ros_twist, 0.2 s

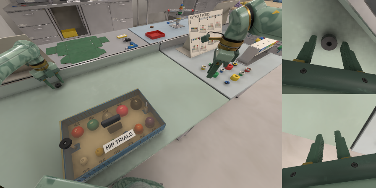R 611 -253 161, 0 -1 -100, 94 -33 0, 24. L 561 585 25, 1 0 -100, 93 -37 1, 50. Base. Camera 192 11 456, 64 9 -76, 14 -99 0

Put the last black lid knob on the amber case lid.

right_twist: {linear: {x: 0.000, y: 0.000, z: 0.000}, angular: {x: 0.00, y: 0.00, z: 0.00}}
right_gripper: {position: 0.024}
left_twist: {linear: {x: 0.000, y: 0.000, z: -0.036}, angular: {x: 0.00, y: 0.00, z: 0.00}}
left_gripper: {position: 0.050}
cmd_vel: {linear: {x: 0.000, y: 0.000}, angular: {z: 0.00}}
